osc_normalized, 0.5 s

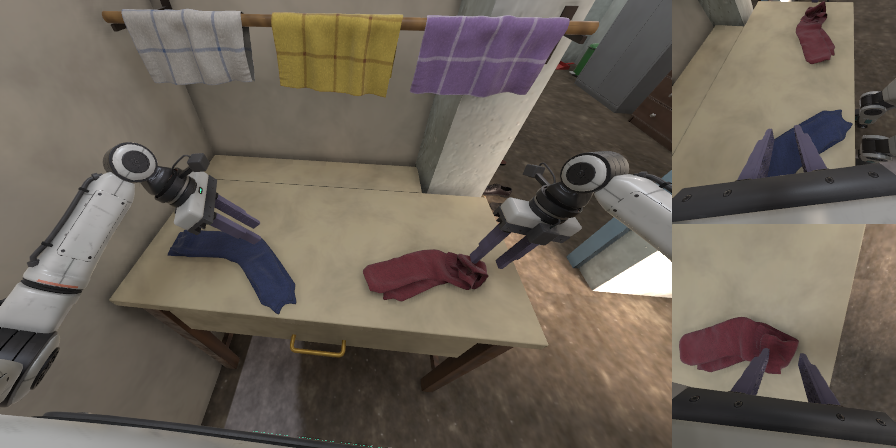R 509 -315 841, 0 18 -98, -2 -98 -18, 54. L 509 240 880, 19 -53 -83, -94 -33 0, 38. Base. Head 6 49. Camera 148 8 1339, 66 7 -75, 10 -100 0

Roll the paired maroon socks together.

[0.016, 0.046, -0.171, -0.011, -0.006, -0.134, 0.15, 0.000, 0.000, 0.000, 0.000, 0.000, 0.000, 0.40, 0.000, 0.000, 0.000, 0.000, 0.000]
